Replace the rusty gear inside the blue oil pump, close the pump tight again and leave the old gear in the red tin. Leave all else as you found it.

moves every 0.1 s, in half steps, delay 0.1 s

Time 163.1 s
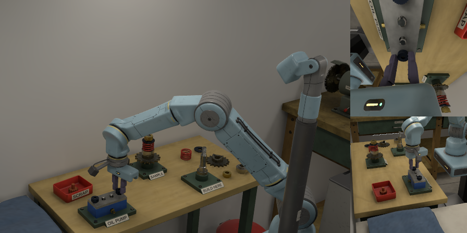C523 R462735646500600500429500570023e533649622

R512504507498622499500
R512504504498618499500e496502468
R513504499498618499500e496504468
R512504497498620499500
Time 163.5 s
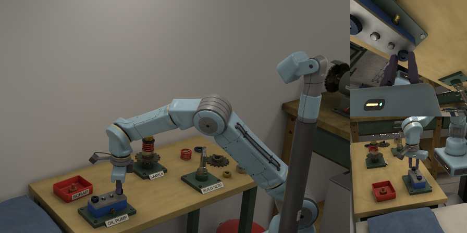C523 R464735647499600500512500599023e532649615

R511504495498596499513
R507504497498550499500
R500502503498494499500e495504496
R496500512500434500500
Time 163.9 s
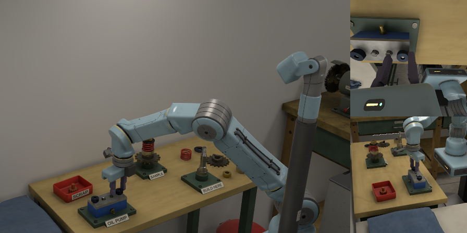C523 R466735646500600500561500579037e531650608

R491500516502396501500
R487498508502384501500
R482498497502382501500
R482500494502382501500
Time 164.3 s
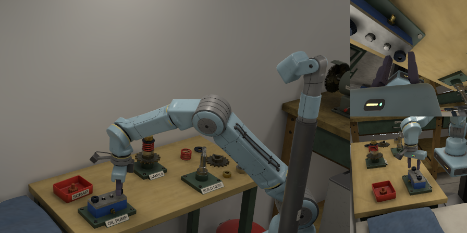C523 R464735648500600500491500600037e531650615

R483500493502382501500
R485498489503384500500
R491498486501384498500
R493500485500386500500
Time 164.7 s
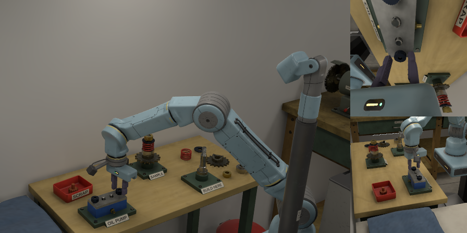C523 R460735646500600500417500556037e532650622

R498500486502386501500
R506500485502384501500
R509500487500404500463
R506500495500452500500
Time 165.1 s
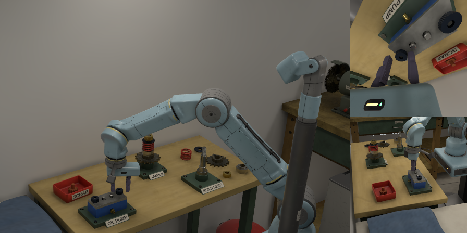C523 R461735643500600500403500474036e533649628

R503500500
R500500500
hold
hold
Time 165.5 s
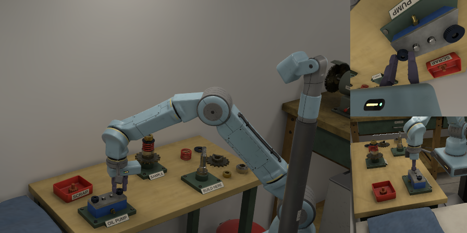C523 R461735643500600500407500462023e534648629

R499500502500522500500
R498500506500570500500
R497500510498606499500
R500500510498616499500
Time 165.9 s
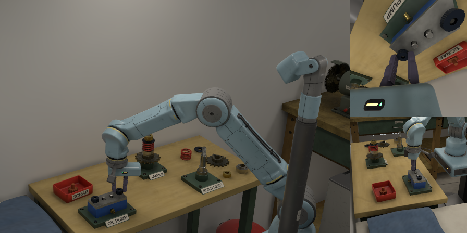C523 R461735644500600500400500495023e534648628

R502500511498620499500
R505502511498620499500
R509502509500622500500
R510502507500620500500
